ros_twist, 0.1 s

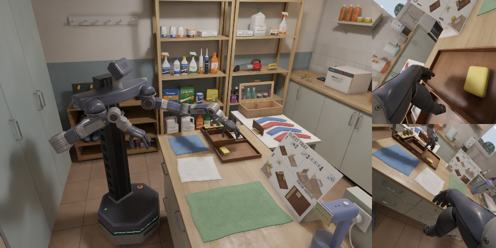R 422 -160 203, 0 0 -100, 64 76 0, 68, tips 15 6 124, 21 88 126, 4 88 125, -12 89 122, -28 91 109. L 652 457 86, 3 15 -99, -94 -34 -8, 82, tips 15 1 124, 21 -96 126, 4 -96 125, -12 -96 122, -28 -96 107. Base. Camera 1373 -888 927, -58 69 -45, 76 65 1

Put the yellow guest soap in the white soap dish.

right_twist: {linear: {x: 0.000, y: 0.000, z: 0.000}, angular: {x: 0.00, y: 0.00, z: 0.00}}
right_gripper: {position: 0.068}
right_thumb: {thumb_x: 0.000, thumb_y: 0.000, thumb_z: 0.000}
right_index: {index_x: 0.000, index_y: 0.000, index_z: 0.000}
right_middle: {middle_x: 0.000, middle_y: 0.000, middle_z: 0.000}
right_ring: {ring_x: 0.000, ring_y: 0.000, ring_z: 0.000}
right_little: {little_x: 0.000, little_y: 0.000, little_z: 0.000}
left_twist: {linear: {x: 0.024, y: -0.102, z: -0.002}, angular: {x: -0.08, y: 0.01, z: 0.72}}
left_gripper: {position: 0.078}
left_thumb: {thumb_x: 0.000, thumb_y: 0.041, thumb_z: -0.011}
left_index: {index_x: 0.005, index_y: 0.028, index_z: -0.006}
left_middle: {middle_x: 0.000, middle_y: 0.030, middle_z: 0.000}
left_ring: {ring_x: 0.000, ring_y: 0.016, ring_z: -0.001}
left_little: {little_x: 0.000, little_y: 0.013, little_z: 0.011}
cmd_vel: {linear: {x: 0.000, y: 0.000}, angular: {z: 0.00}}
